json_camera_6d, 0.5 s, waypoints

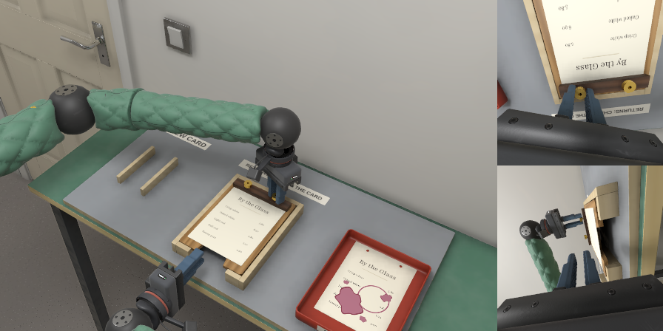R -108 195 1139, 54 -55 63, -2 74 67, 13. L 66 70 1291, 0 72 70, -59 -57 58, 18. Base. Camera 1026, 0 -72 -69
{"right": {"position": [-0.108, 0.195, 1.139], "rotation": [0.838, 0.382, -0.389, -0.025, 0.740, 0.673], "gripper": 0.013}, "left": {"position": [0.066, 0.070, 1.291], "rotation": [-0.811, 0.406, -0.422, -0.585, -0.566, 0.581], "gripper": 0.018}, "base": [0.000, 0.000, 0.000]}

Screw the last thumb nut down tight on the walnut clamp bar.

{"right": {"position": [-0.108, 0.196, 1.139], "rotation": [0.838, 0.382, -0.389, -0.026, 0.740, 0.672], "gripper": 0.013}, "left": {"position": [0.066, 0.071, 1.292], "rotation": [-0.869, -0.346, 0.355, 0.496, -0.602, 0.626], "gripper": 0.000}, "base": [0.000, 0.000, 0.000]}
